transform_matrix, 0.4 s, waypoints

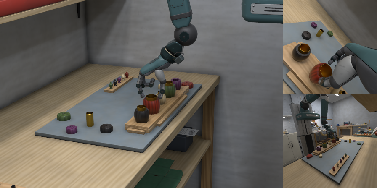R 451 82 100, 0 0 -100, 99 17 0, 29, tips 15 16 124, 15 77 125, 6 43 71. Base. Camera -90 1494 623, 36 -88 -33, -93 -37 -2
matrix: -0.169 0.986 0.001 0.451 0.986 0.169 0.000 0.082 -0.001 0.001 -1.000 0.100; gripper: 0.029; thumb: 0.015 0.016 0.124; index: 0.015 0.077 0.125; middle: 0.006 0.043 0.071
base: 0.000 0.000 0.000

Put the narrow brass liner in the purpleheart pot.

matrix: -0.157 0.988 0.000 0.474 0.988 0.157 -0.001 0.100 -0.001 0.000 -1.000 0.120; gripper: 0.022; thumb: 0.015 0.021 0.124; index: 0.015 0.072 0.125; middle: 0.006 0.043 0.074
base: 0.000 0.000 0.001
